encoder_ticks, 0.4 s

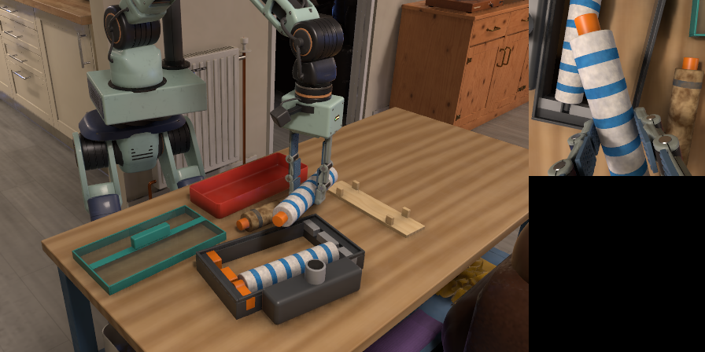R joints -17 49 -2 69 2 62 72, 627 165 127, 0 0 -100, -84 -55 0, 40. Torso joints 332. Base. Camera 1378 -304 611, -79 40 -46, 44 90 2
1860,2602,2026,2831,2066,2758,2862,40,332,0,0,2048

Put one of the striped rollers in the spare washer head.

1915,2621,1984,2826,2098,2744,3041,31,331,0,0,2048
